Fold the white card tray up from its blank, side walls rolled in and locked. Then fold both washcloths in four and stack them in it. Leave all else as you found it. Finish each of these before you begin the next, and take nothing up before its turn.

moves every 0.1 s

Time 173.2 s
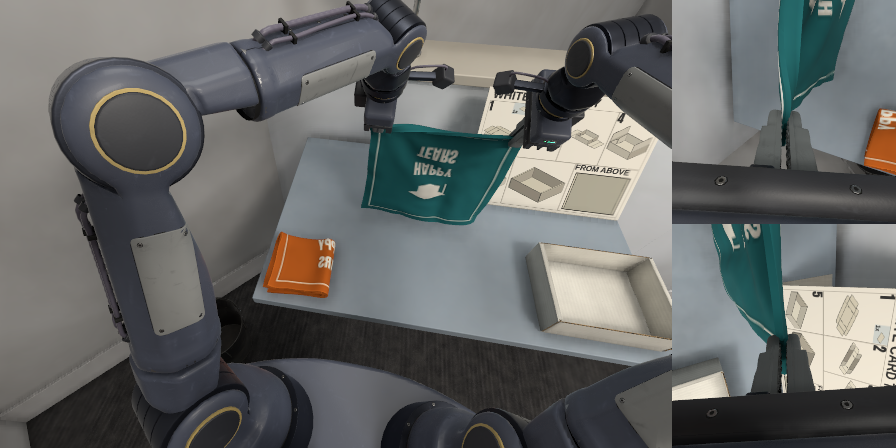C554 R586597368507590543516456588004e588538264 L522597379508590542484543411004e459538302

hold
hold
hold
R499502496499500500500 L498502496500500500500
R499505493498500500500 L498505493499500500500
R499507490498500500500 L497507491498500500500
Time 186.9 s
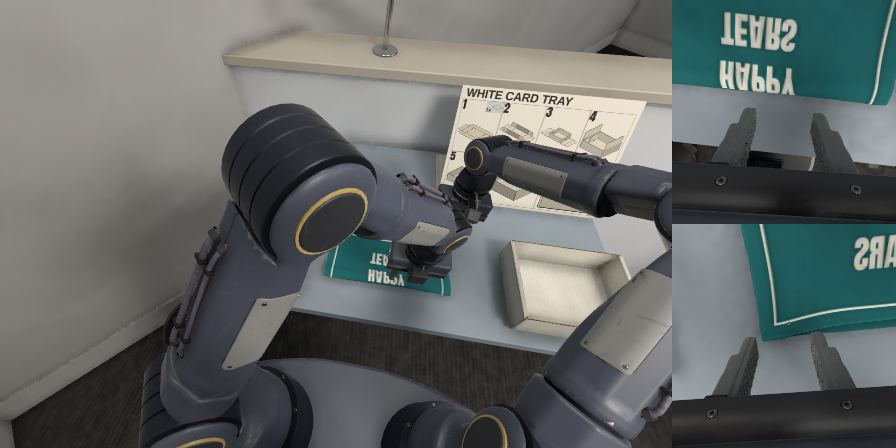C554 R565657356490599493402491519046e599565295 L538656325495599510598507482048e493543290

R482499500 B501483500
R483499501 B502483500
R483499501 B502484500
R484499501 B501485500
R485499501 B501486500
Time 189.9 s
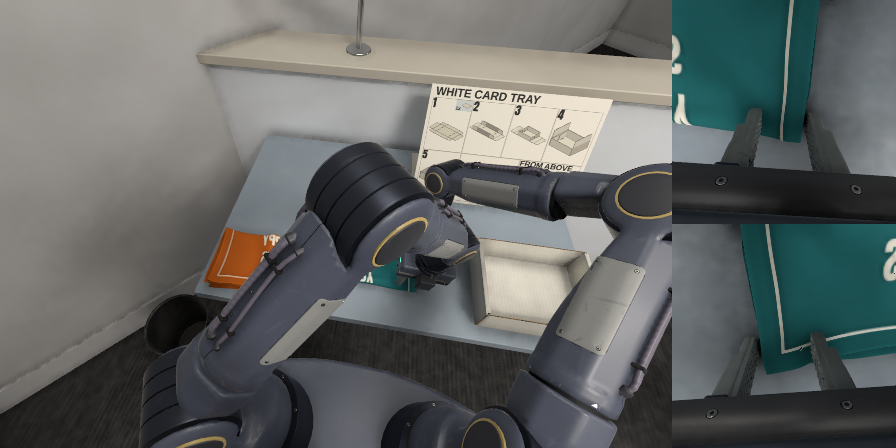C554 R548671356484599494403485519046e595572305 L544672330487599511598515484036e508555294

R496500500500500502490 L496500500501500502490
R494500500501501503500 L495499500501500503500
R493500501501501504500 L496499500500500503494
R495500500501500504490 L496500500500499504500
R495500500501500505490 L496500500501499504494
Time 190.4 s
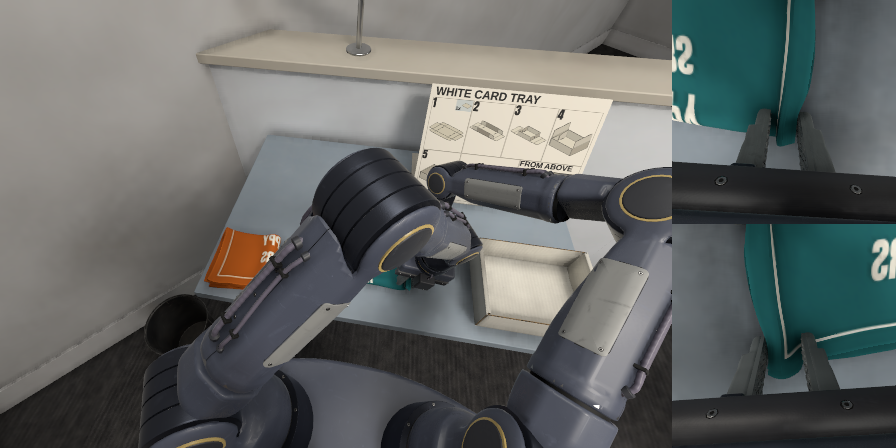C554 R546671356478598495404480519027e596573304 L542672330481597512597521484018e509556293

R496500500501500505490 L496500499501500504500
R495500500501500504490 L495499500501500504493
R496499500500501502490 L495499500
R495499500500500501491 L495499500500500501494
R496499500500500500494 L496500500500500500494
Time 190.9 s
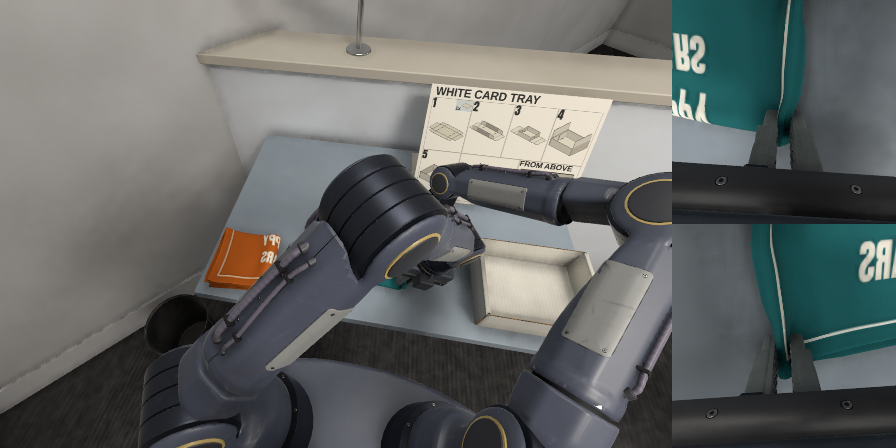C554 R544671357473596496405474519009e598575304 L540671331476596513595526485010e511557292

R497500500500500500495 L497500500500500500495
R498501500500500500495 L497501499500500500495
L498501499500500500495
hold
hold
R498495500500500498500 L497496499500500498500
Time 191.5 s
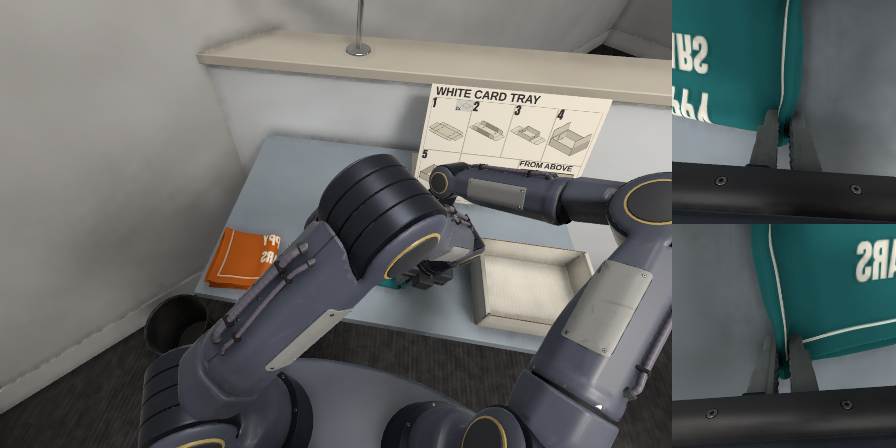C554 R543671357473596496405474520008e598575304 L540671331476596513595526485009e510557292

R496488500500500497500 L495489500499500497500
R493484500500500496500 L493484500499501496500
R492482501500499496500 L492483500499501496500
R491481501499499496500 L491482500499500496500
R489480501499500495500 L489481501499500496500
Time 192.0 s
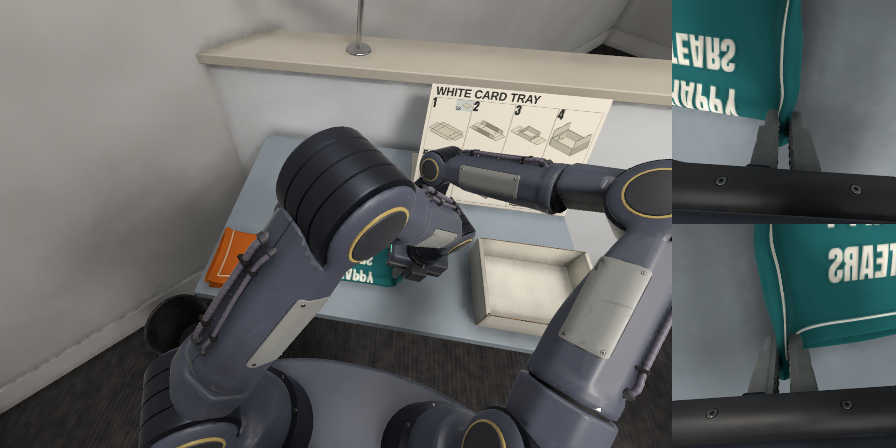C554 R540662357479598495404481519008e593570304 L536662331483598512597519484008e502550292

R486481502500500495500 L486481502499500496500
R483481502500500495500 L483480502500501495500
R481482502499499495500 L480482502499501495500
R479482503499499495500 L478483503499500495500
R477485504499500495500 L477485503499500495500
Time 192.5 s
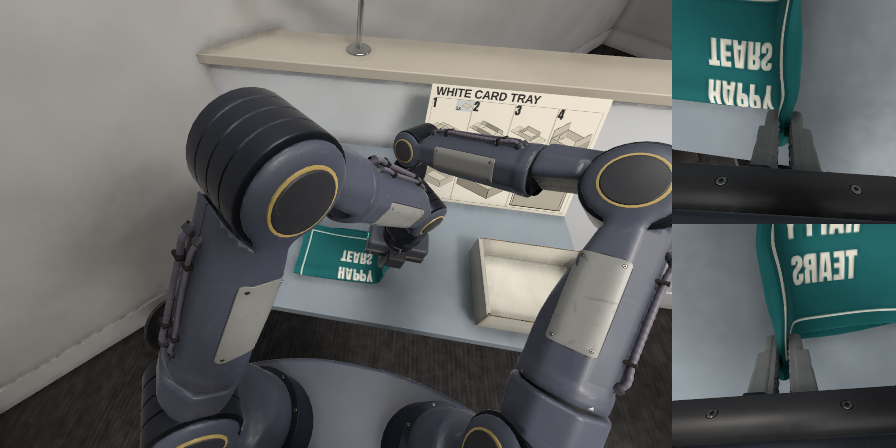C554 R530652359488599494402490519008e584565306 L526652333492599511598510483008e488541292

R476487504499500494500 L475487503499501495500
R473489504499499494500 L472489504499501494500
R472491504499499494500 L471491504499500494500
R472495504499500494500 L472494504499500495500
R472497504500500494500 L472497504499501495500
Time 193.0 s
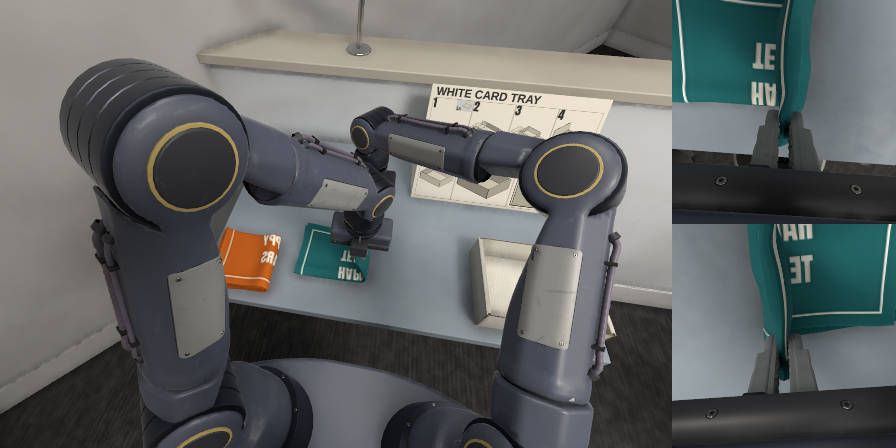C554 R516648362499600491402500518008e569566312 L512648336502600509598500482008e471535292

R472500504500499494500 L471501504499501494500
R472503504499499494500 L471503503499500494500
R473507504499500495500 L473506503499500495500
R475509504500500495500 L474509503499501495500
R478511503500499494500 L477511503499501495500
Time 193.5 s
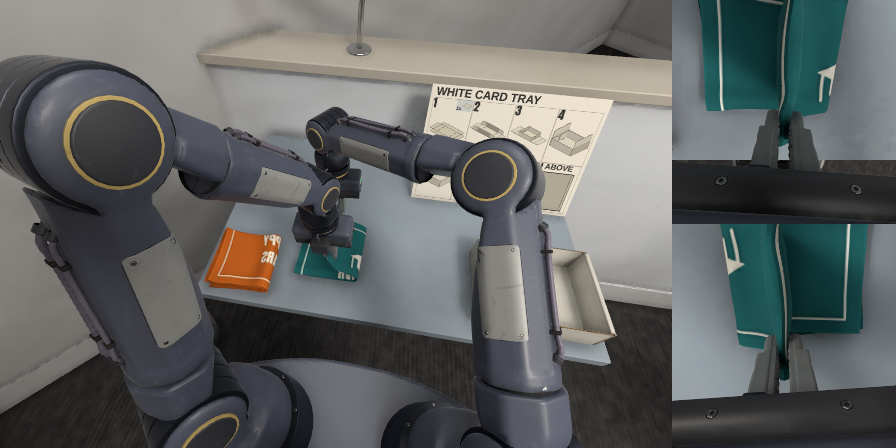C554 R502651365509599490402510517008e552572317 L497651338512599507598489481008e457535294

R479512503500499494500 L478512503499500495500
R481514503499500495500 L481513502499500495500
R484515502499500495500 L483515502499500495500
R486516501500499496500 L486516501499500496500
R489515501500499496500 L489515501499501496500
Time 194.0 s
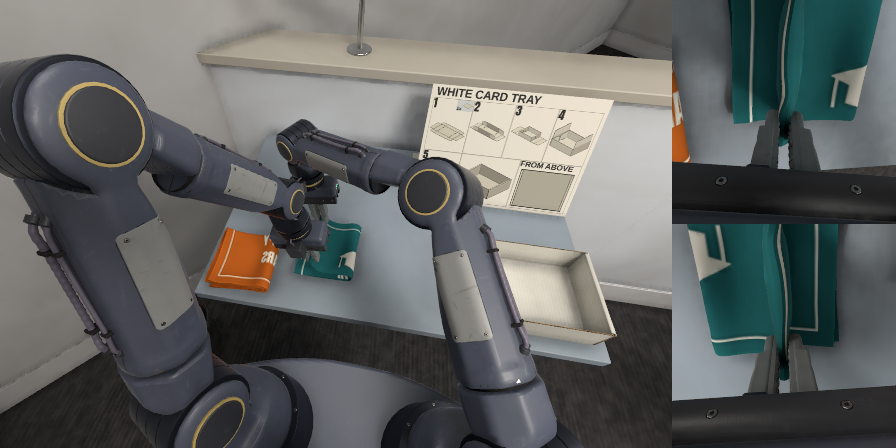C554 R492659366518598488403519516008e537581319 L488659340520598505596481481008e449538300

R491515501500499496500 L491515501500501496500
R493514501500500496500 L493514500500500496500
R495513500499500496500 L495513499499500496500
R497512499499500497500 L496512499499500496500
R499507499
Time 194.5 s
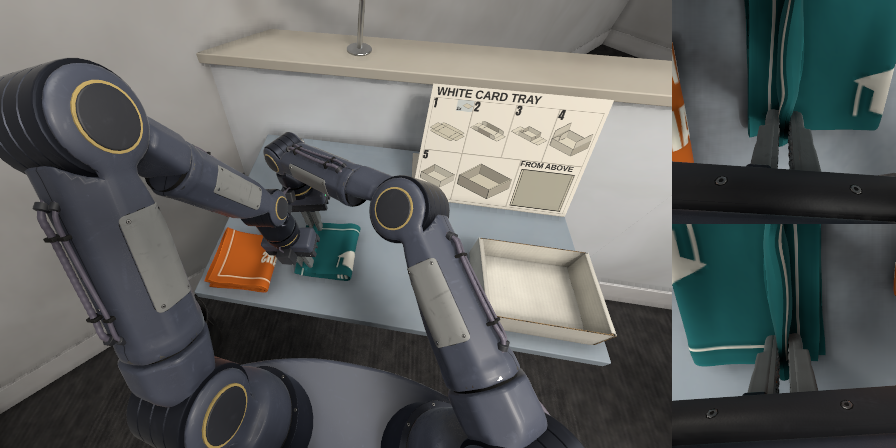C554 R489667367524596487405526515008e528590320 L484667340527596504595474481008e443542307

L500501499
L501499499
hold
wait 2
L502500499
R502499499 L503500498
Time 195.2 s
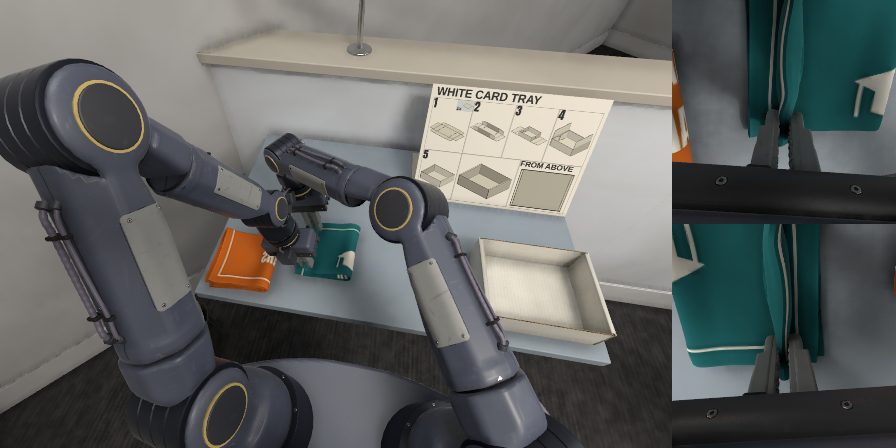C554 R489667367524596487405526515008e528590320 L484667341527596504595474481008e443543308

hold
hold
hold
R501498500500500500510 L501497499500500500510
R500496500500500500522 L500495499500500500522
R497494500 L497495499500500501500
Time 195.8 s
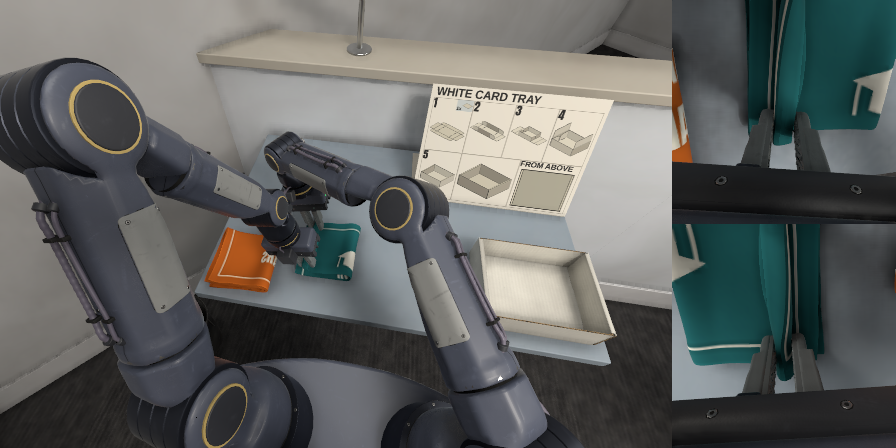C554 R489666367524596487405526515020e528590320 L484666340527596504595474481025e443542307

R492493500501500501532 L493495500500500502527
R490493500501500502500 L490493501
R489493501501500503513 L489492501501500502511
R489491501500500504500 L489491501501500504500
R491490500500500504500 L491490501501500504500
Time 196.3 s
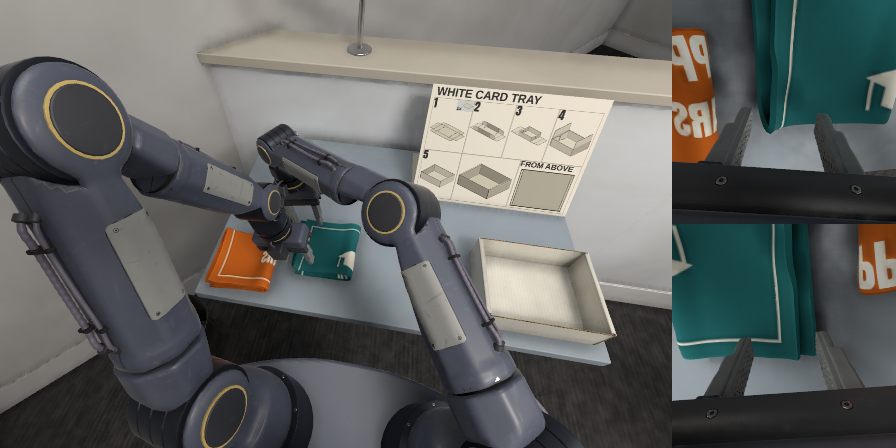C554 R483662368519597487403521516055e525590319 L479662341522597505596479481055e442540303

R495488500501500504500 L494488501501499504500
R497486500502501505500 L497486500501499505500
R501483499501501506500 L501483499501500506500
R503481498501501507500 L501481498501500507500
R504484499502504506500 L492481495502499506500
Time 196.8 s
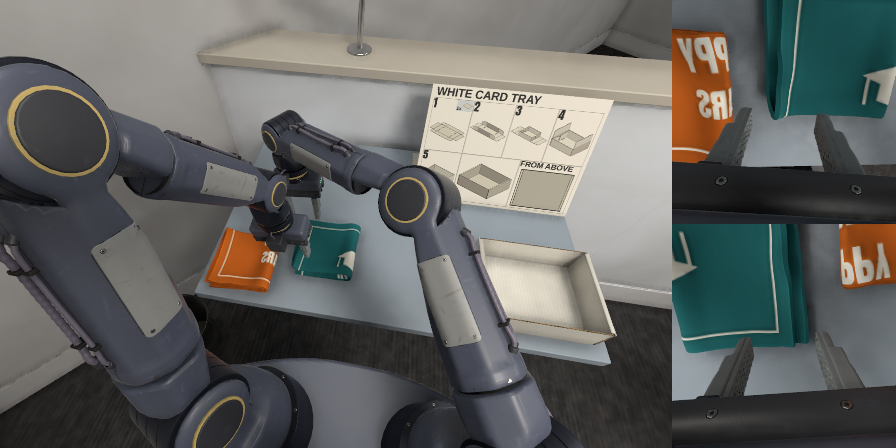C554 R483654368509599490402510518055e530584319 L477654341512599507598489481055e445536295

R505488499502508504500 L482482493502499504500
R505490499502509503500 L478483491502500503500
R506492499503509503500 L480484492502500503500
R506495499502506502500 L488490494
hold
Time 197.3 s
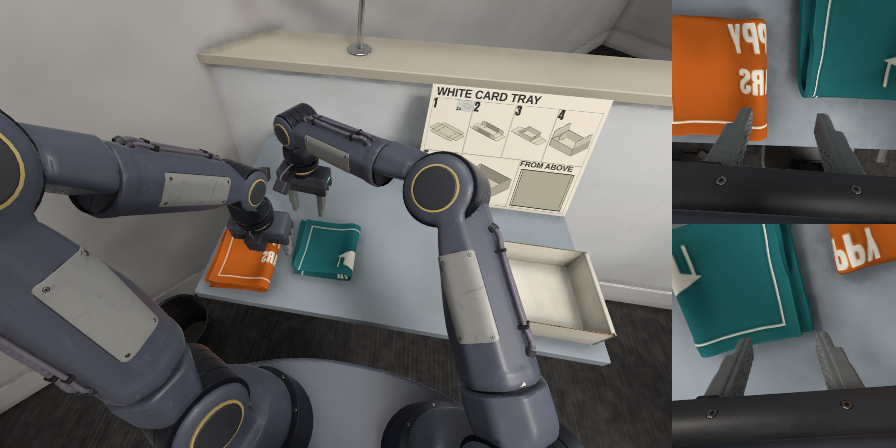C554 R485650368503600493405505531055e538577318 L468647338508599510598494481055e438533283

hold
hold
R503497497500508500500 L491492496501500502500
R506495496500515500500 L482486493502500503500
R508494496501518501500e512493499 L478484492503499503500
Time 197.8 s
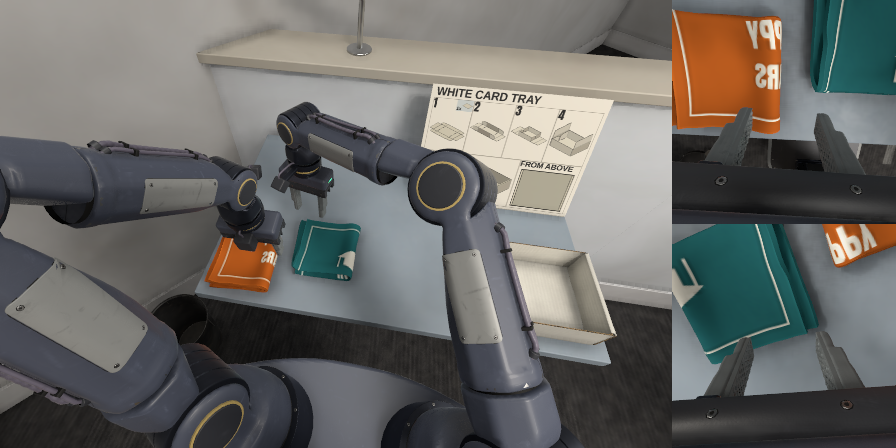C554 R486649368501600492411505545055e539576318 L463643337505599512598497482055e435532279

R508495496501518501500e512493499 L477486492502499503500
R508495497501519500500e510492497 L476486493501500502500
R507495496501518500500 L476487494501500501500
R508495496501519500500 L476487494
R508495496500518500497 L476488493
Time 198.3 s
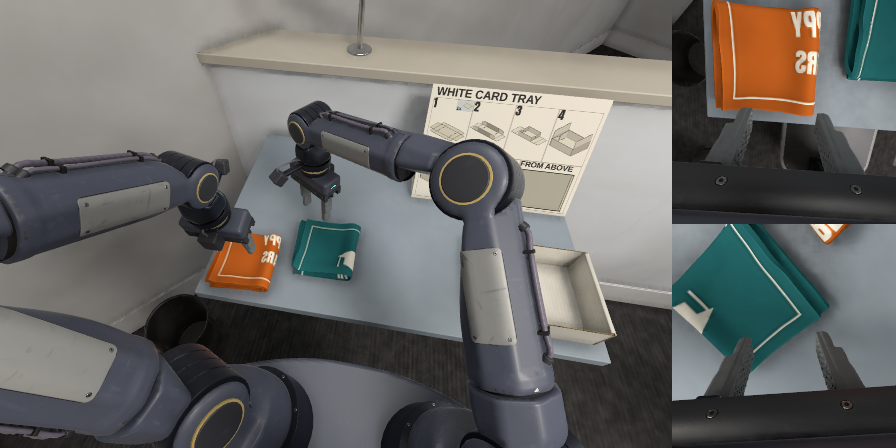C554 R490647366499600494432503573055e545571316 L449636334503599514598500482055e426534266

R508495496500518500500 L475488494501500500500
R507496495501518501500 L474488494
R507496495501518501500 L473488494
R507496495501519500500 L473488495
R507497496500519500500 L473489496
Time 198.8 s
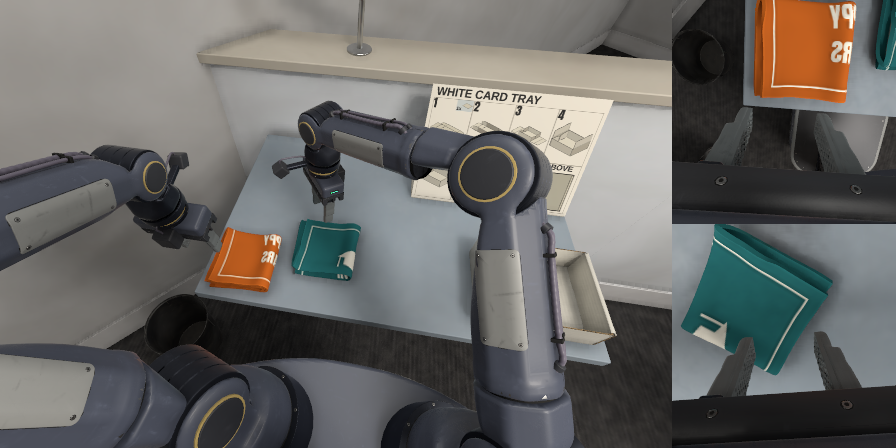C554 R494645364496600496461502592052e549565313 L434630332503599515598499482055e421536255

R506497496500518500500 L472489495501500500500
R507497495501518500500 L471490495
R507497495501518500500 L471490496
R507497496501518500500 L471491497501500501500
R507498496501518500500 L470491497e496503493
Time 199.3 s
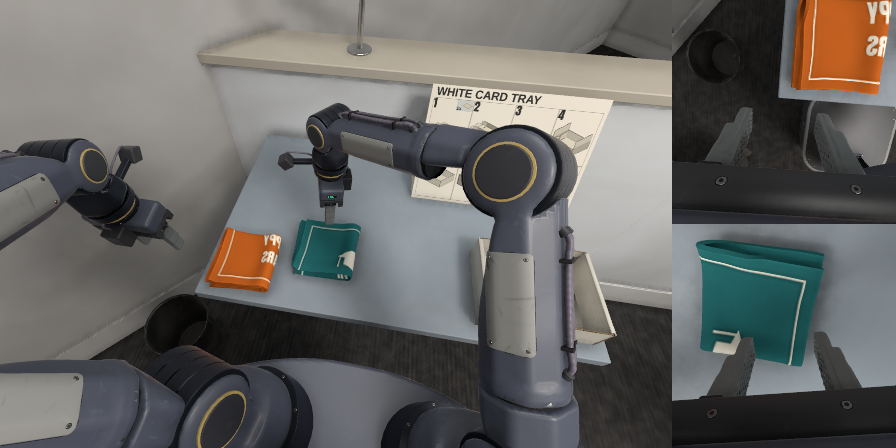C554 R497644363496600499495500600052e551560309 L418625330503599517598500482055e419538248

R506498495501518501500 L470492497
R507499495500519501497 L470493497
R507499495499518501500 L482495498
R506500495498517501500
R506500495498517501500 L500499499
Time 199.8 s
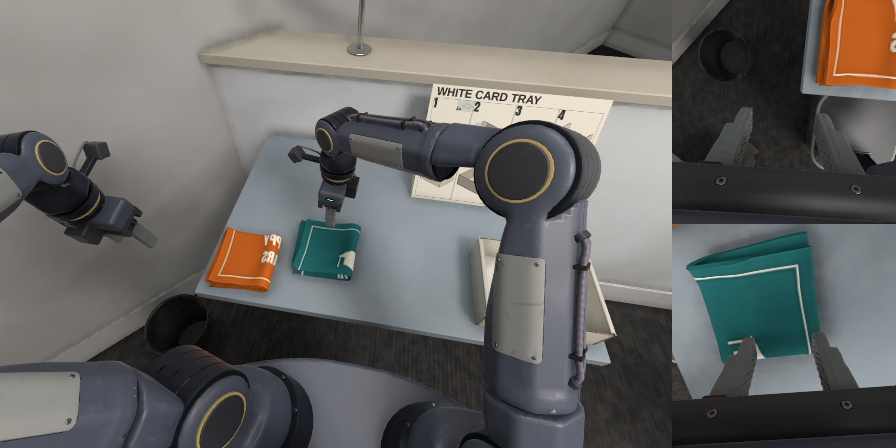C554 R500644360494600500528502596049e552557306 L408623330503599517598500482055e418538247

R506500495498518502500
R506500494498518502500
R506501494498517502500
R506501495498517502500
R506502495498518502500
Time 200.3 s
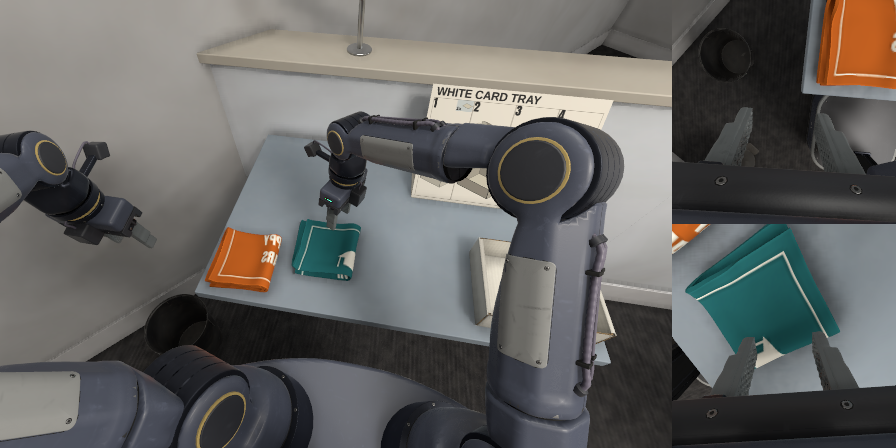C554 R503645358490599499558507581049e554554304 L408623330503599517598500482055e418538247

R506502495498517502500
R505502494498517502497
R506502494498517501497
R505502494498517501500
R505503495498517502500
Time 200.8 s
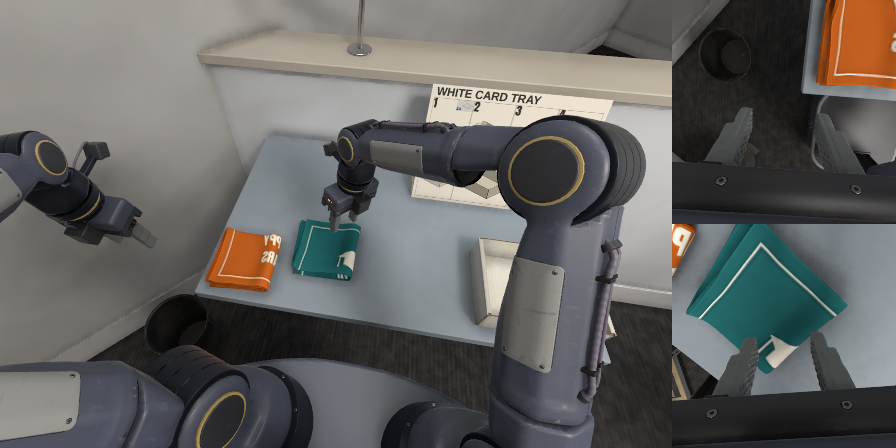C554 R505647356487599499581512558046e555552302 L408623330503599517598500482055e419538247

R505503495498518502500
R506504494498518502500
R504504494498517502500
R505504494498517501500
R505504495498517502500
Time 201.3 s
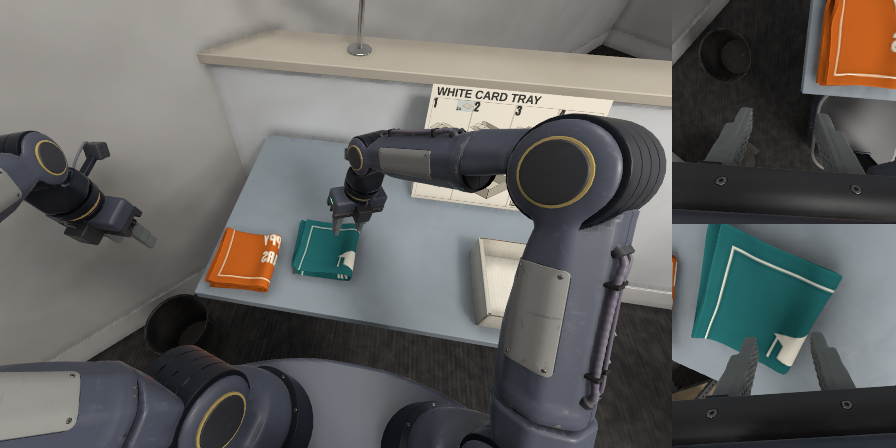C554 R508649353483599500595516527046e556549299 L408623330503599517598500482055e418538247

R505505494499517502500
R505505494498518502500
R504505494498518502500
R505506495498517502497
R505506494498517501497
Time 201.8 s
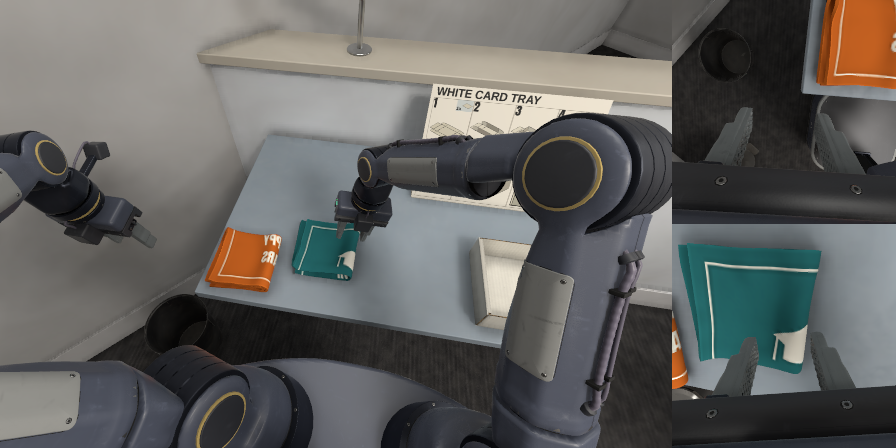C554 R510653351480598502598520494046e556548297 L408623330503599517598500482055e418538247

R504506494498516501500
R502503496499510501500
R502501498500504501497
hold
hold
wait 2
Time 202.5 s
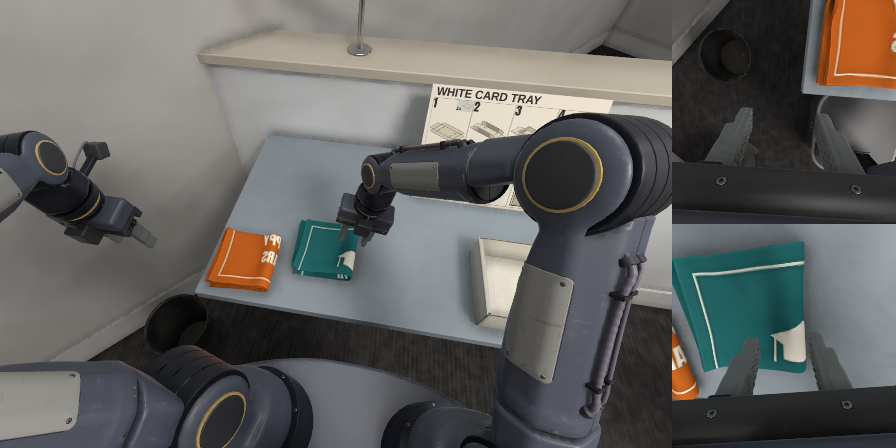C554 R511654350479598504596521482043e555547296 L408623330503599517598500482055e418538247

R499510500500500500503
R498520501500500501505
R499522501
R499519500501500501507
R500516500501500501500
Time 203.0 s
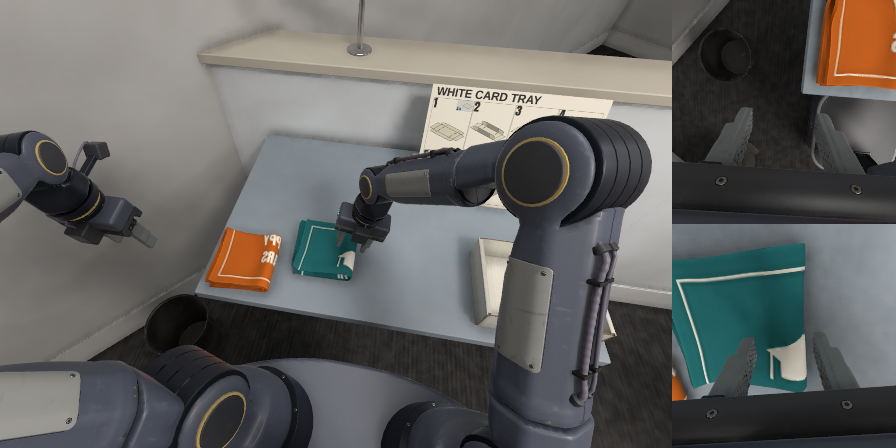C554 R510663350478597504596522482050e554551301 L408623330503599517598500482055e418538247

R500514500
R500511500500500501500
R500509499
R501507499
R501506499500500501494
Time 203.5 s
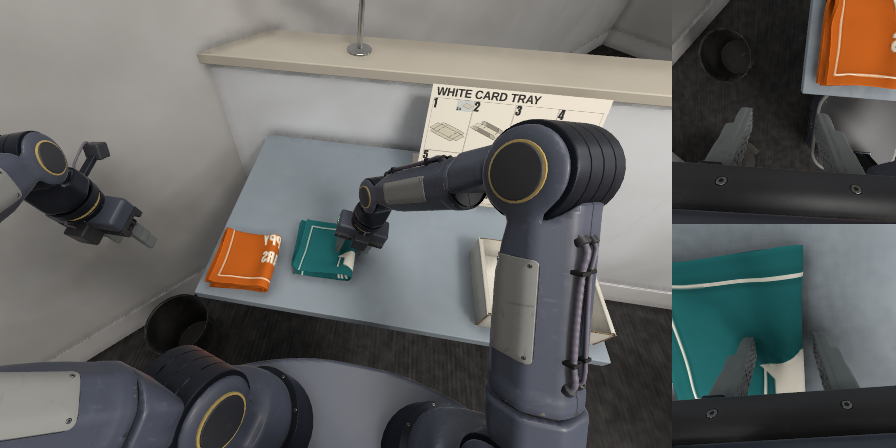C554 R510669351477597504596523482050e553554304 L408623330503599517598500482055e418538247

R500504499501500502500
R498501499501500503488
R497499500501500503500
R497499500501500503493
R497499500501500503500
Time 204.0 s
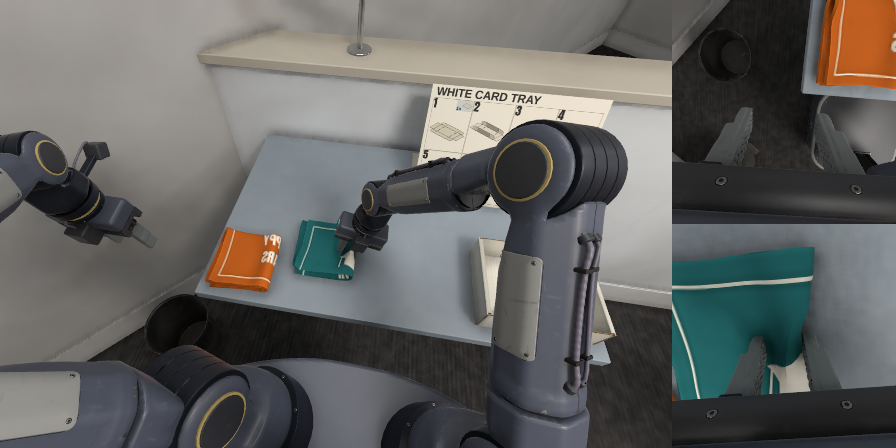C554 R508670351472596505594528483031e556556306 L408623330503599517598500482055e418538247

R498499500500500503494
R497499500500500503500
R497499499501500503493
R497499499501500503500
R498499499500500502492
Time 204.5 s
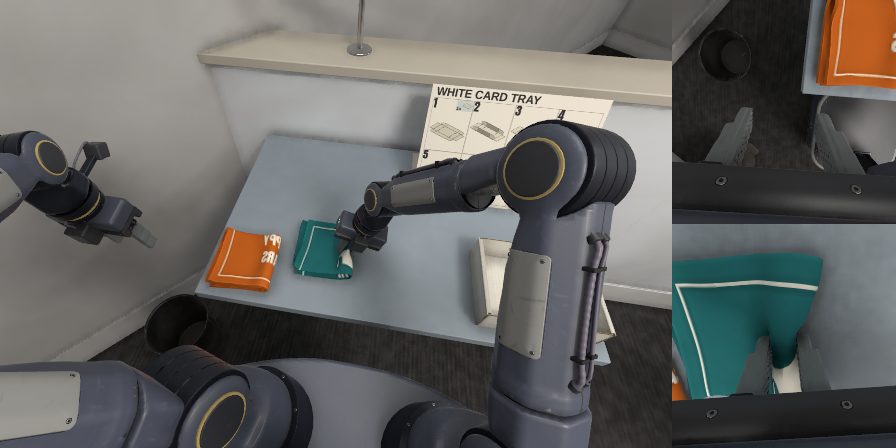C554 R507670351467594506593533483021e559556306 L408623330503599517598500482055e418538247

R497499500
R497499500500500501491
R497499499500500501491
R499499499500500500492
R500499499500500500492
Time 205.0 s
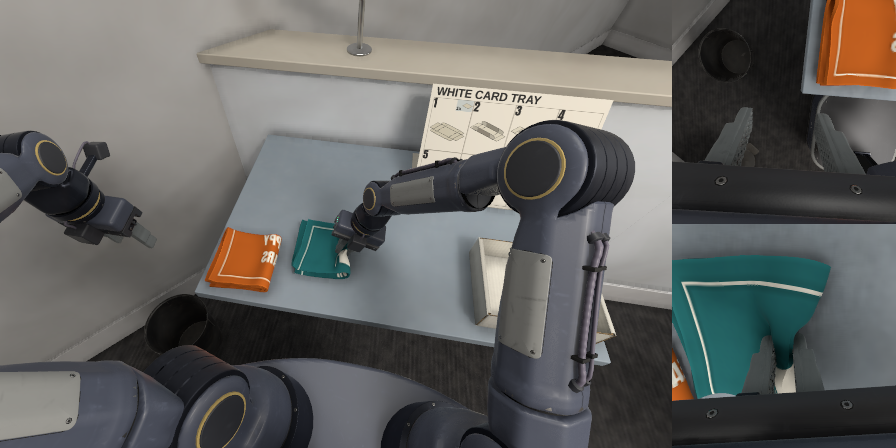C554 R505669351466594506592535483014e559557306 L408623330503599517598500482055e418538247

R500500500501500500493
R500500500501500500493
R501499499500500500493
R501499499
hold
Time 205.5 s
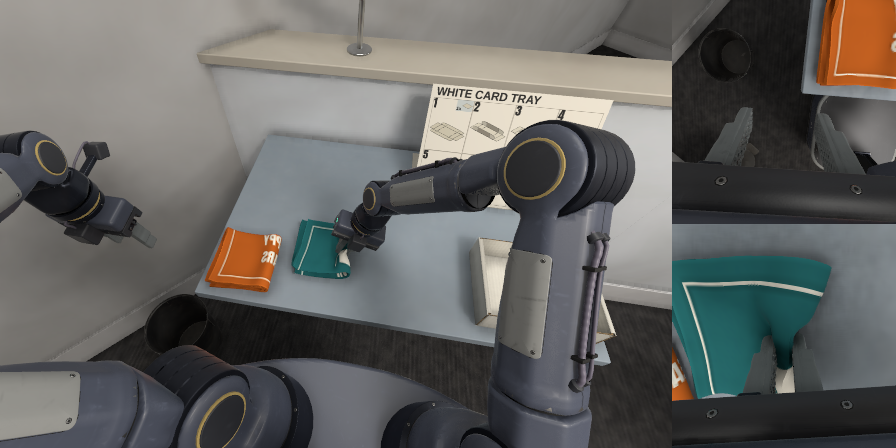C554 R505669351466594506592535483013e559557306 L408623330503599517598500482055e418538247

R500499499
R501494499500500499500
R501488499
R502485498500500499500
R502483498500500499500
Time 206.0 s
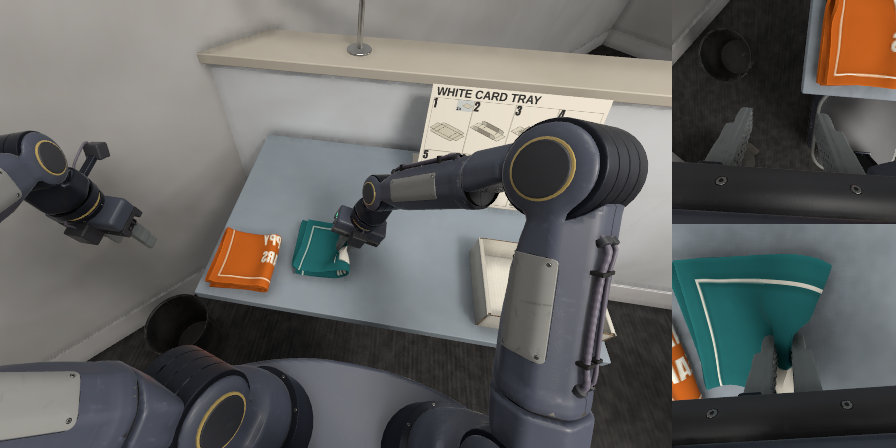C554 R505664351467594506593533483012e558554304 L408623330503599517598500482055e418538247

R503482498
R503482498500499499500
R504481498499499498500
R504479498
R506478497500500498500
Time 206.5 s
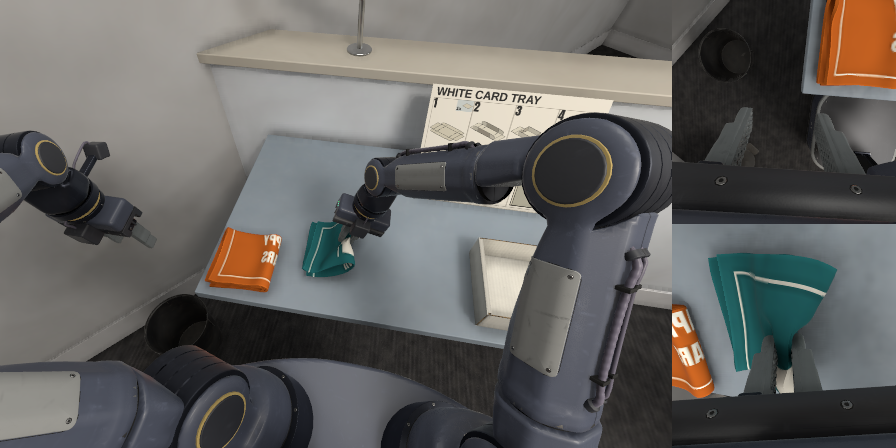C554 R507654350469595505594531483012e559549298 L408623330503599517598500482055e418538247

R509476496500500498500
R512473495500500498500
R515472494499500498500
R517471493499500497500
R519471493
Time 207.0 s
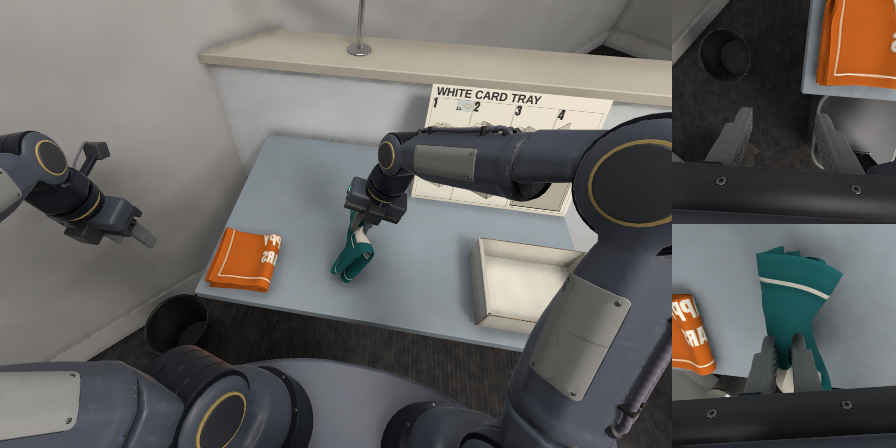C554 R514639348474596505595527483012e563542289 L408623330503599517598500482055e418538247

R520474492500500498500
R521477492500500497500
R523479493499500497500 L501499499
R525481492499500498500
R528481491500500498500
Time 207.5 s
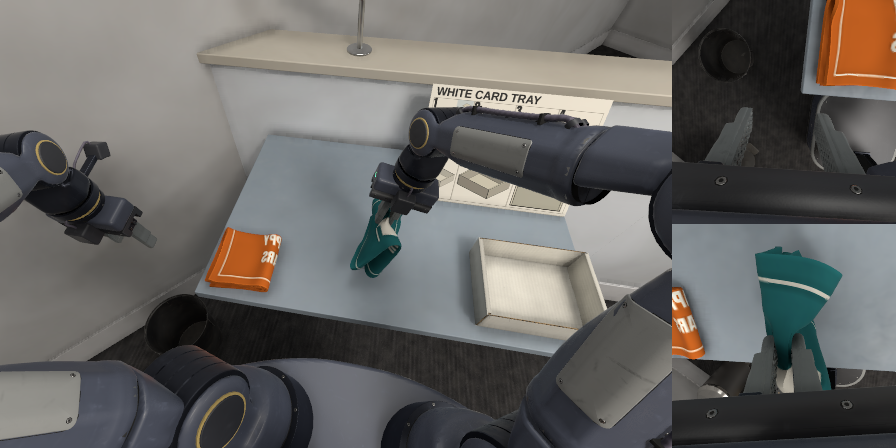C554 R527628344477597504596523482012e569537278 L408623330503599517598500482055e418538247

R530482490500500498500
R532483490499500498500
R535484489499500498500
R535486489499500498500
R534489489500500498500
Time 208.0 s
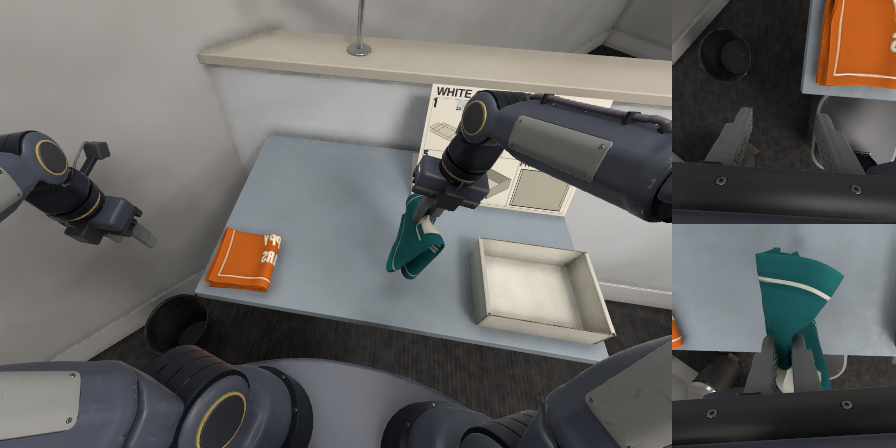C554 R544619339480598503596520482012e576535267 L408623330503599517598500482055e418538247

R533492490500500497500
R532494491
R531497491499500498500
R530499491
R528500492
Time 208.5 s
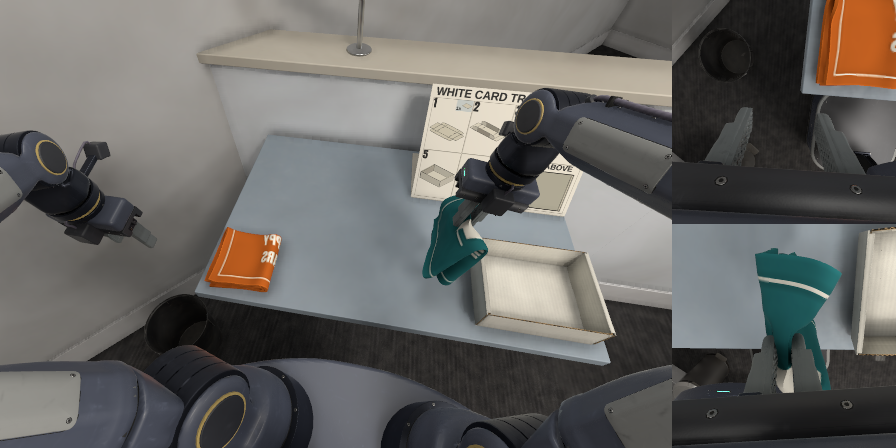C554 R561618334483598503597518482012e580534260 L408623330503599517598500482055e418538247

R528500492500500499500
R529500492
R529500492500500498500
R528500493
R527500493
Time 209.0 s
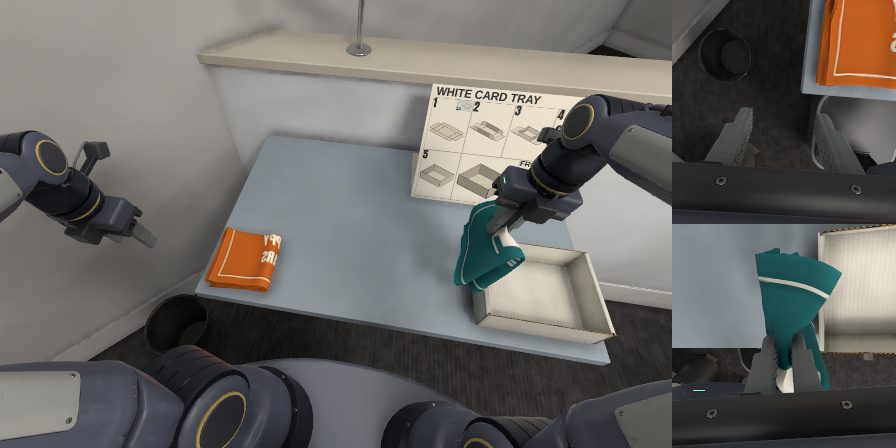C554 R576618331484599503597516482012e582534255 L408623330503599517598500482055e418538247

R527500493500500499500
R527500493
R527501493
R526502493500500498500
R526502494
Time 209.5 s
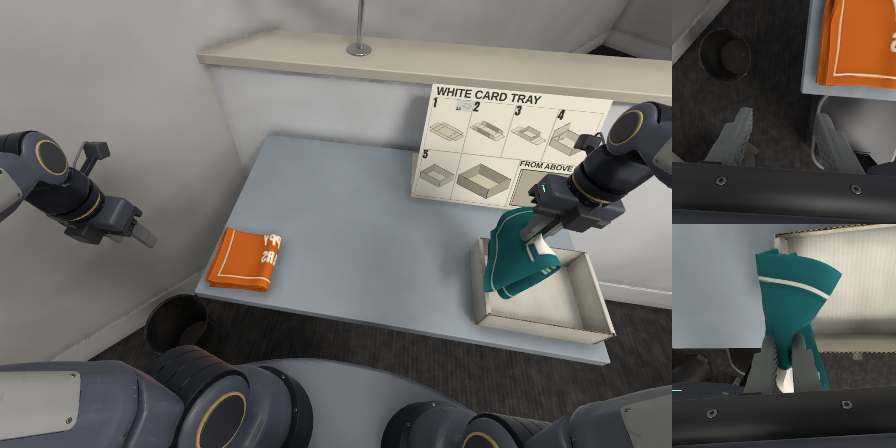C554 R590619327486599503597515482012e584534253 L408623330503599517598500482055e418538247

R524501494
R515501496
R505500498
hold
hold
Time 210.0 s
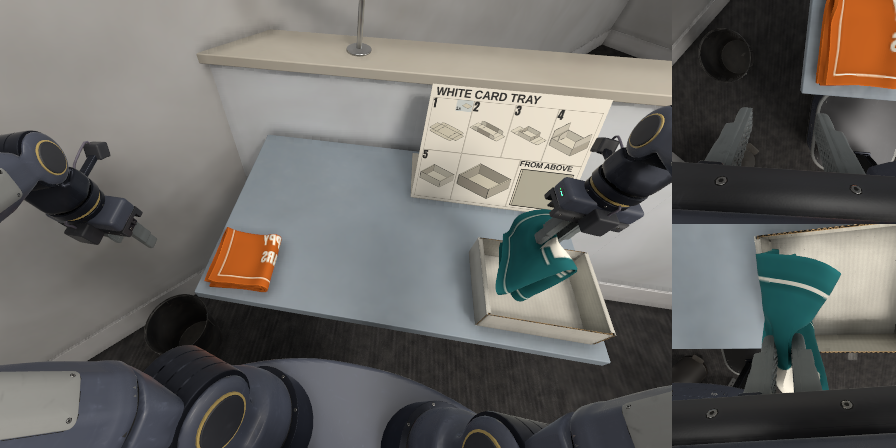C554 R596619326486599503597514482012e584534253 L408623330503599517598500482055e418538247

hold
hold
hold
hold
hold
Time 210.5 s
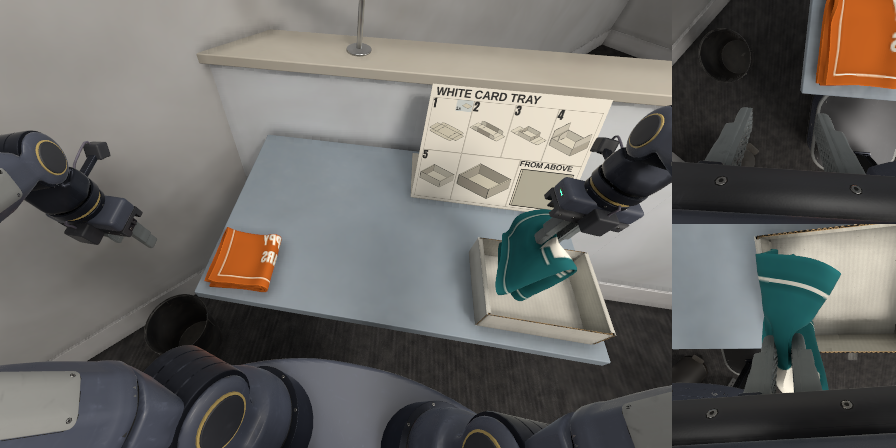C554 R595619326486599503597514482012e584534253 L408623330503599517598500482055e418538247

hold
hold
hold
hold
hold
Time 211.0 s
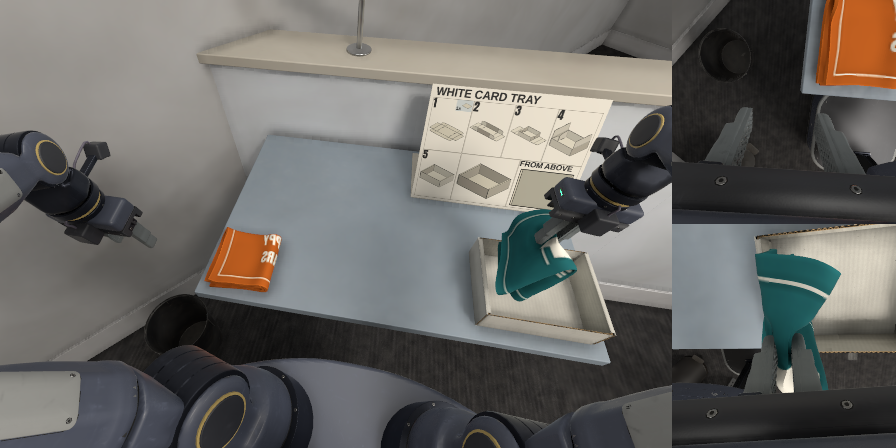C554 R595619326486599503597514482012e584534253 L408623330503599517598500482055e418538247

hold
hold
hold
hold
hold
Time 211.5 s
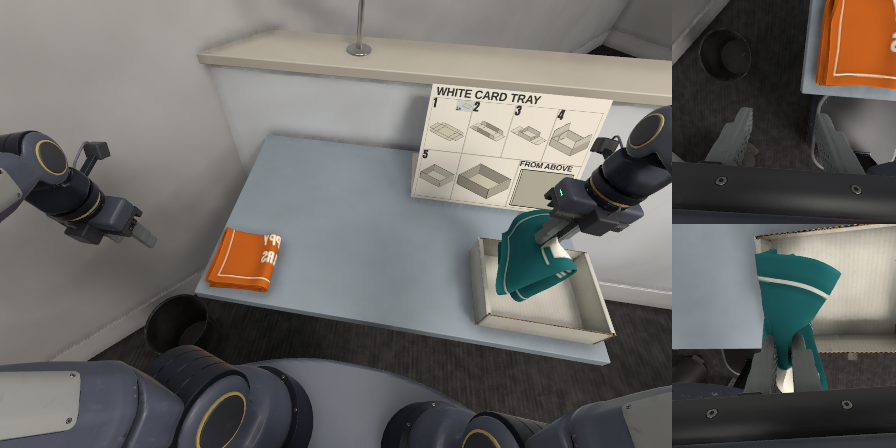C554 R595619326486599503597514482012e584534253 L408623330503599517598500482055e418538247

hold
hold
hold
hold
R504507499
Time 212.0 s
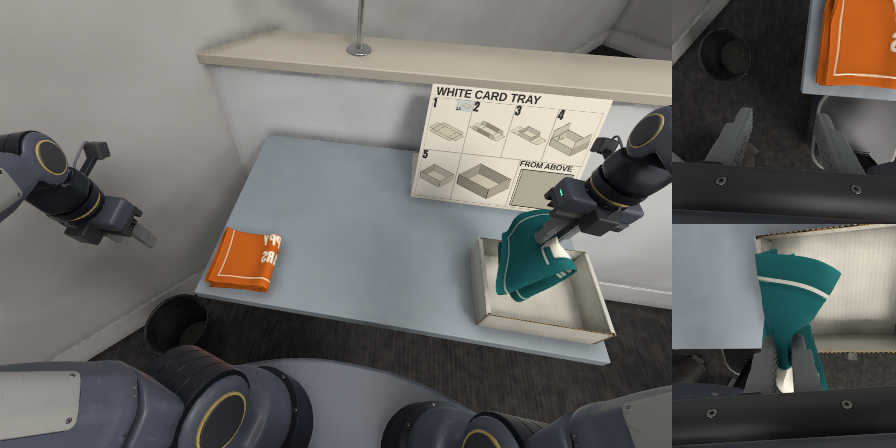C554 R596620326486599503597514482012e584534253 L408623330503599517598500482055e418538247

R508515498500500500500
R508520497500500501500
R506521498
R505522498501500502500
R503524498501500503500
